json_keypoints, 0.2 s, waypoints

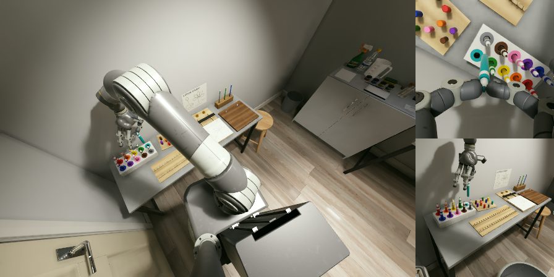R 612 335 1004, -3 2 -100, -69 73 4, 3, tips 0 -15 158, 30 95 176, 0 12 160, -30 104 172. Base. Camera 4 129 1703, 48 -21 -85, -40 -92 0
{"arm": {"points": [615.3, 332.0, 1124.2, 619.9, 326.1, 1003.9, 603.9, 343.1, 1004.7], "thumb": [0.0, -14.9, 157.8], "index": [30.3, 94.7, 176.1], "middle": [0.0, 11.9, 159.8], "ring": [-30.3, 103.5, 172.3]}, "base": [0.0, 0.0, 0.000]}

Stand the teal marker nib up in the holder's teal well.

{"arm": {"points": [635.4, 334.6, 1057.5, 643.8, 331.5, 937.4, 628.9, 345.4, 937.8], "thumb": [0.0, -9.9, 154.8], "index": [30.3, 95.2, 176.4], "middle": [0.0, 3.0, 154.9], "ring": [-30.3, 98.5, 175.3]}, "base": [-1.1, 0.0, -0.001]}
